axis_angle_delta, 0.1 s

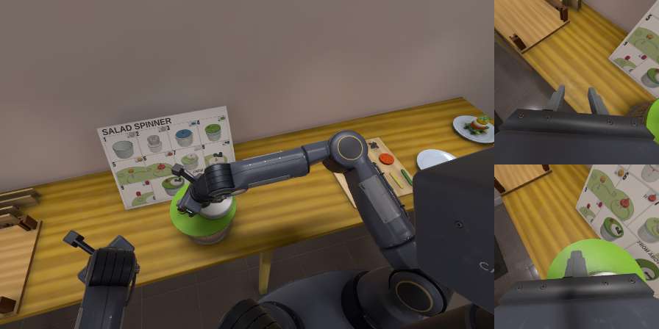R 449 315 163, 32 56 -76, 87 -50 0, 0. L 327 516 186, 49 41 -76, 64 -77 0, 45. Base. Camera -1 212 840, 62 -15 -77, -26 -97 -2

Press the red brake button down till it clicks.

right position: -0.2 -0.3 1.9; gripper: 4.0
left position: 0.0 0.0 -0.1
base: 0.0 0.0 0.0
